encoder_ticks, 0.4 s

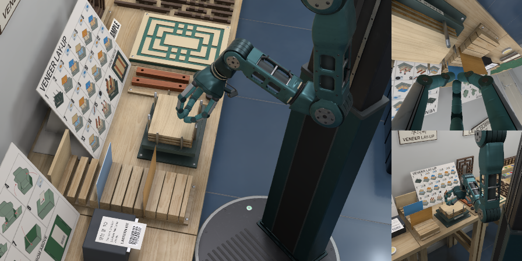R joints 66 -21 128 -1 -79 -98, 270 -209 173, 68 -2 -73, 54 68 50, 6, tips 0 -13 151, 9 5 151, -9 5 150. Torso joints 828. Base. Camera 1066 694 1487, -45 -48 -75, -78 62 7
2797,1814,3504,2032,1150,934,6,0,-13,151,9,5,151,-9,5,150,828,0,0,2048

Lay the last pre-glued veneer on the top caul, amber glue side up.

2570,1926,3468,1946,1138,700,15,0,-16,152,14,8,153,-14,8,153,828,0,0,2048
